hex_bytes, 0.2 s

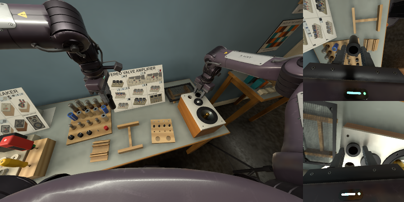R 326 525 468, 0 100 0, 51 0 -86, 46. L -202 350 301, 0 100 0, 5 0 -100, 37. Base. Head 0 52. Camera 1508, 0 79 61, 100 0 0

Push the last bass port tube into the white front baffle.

7FB7F576F800800800874800800800800800800FFF800800800800800
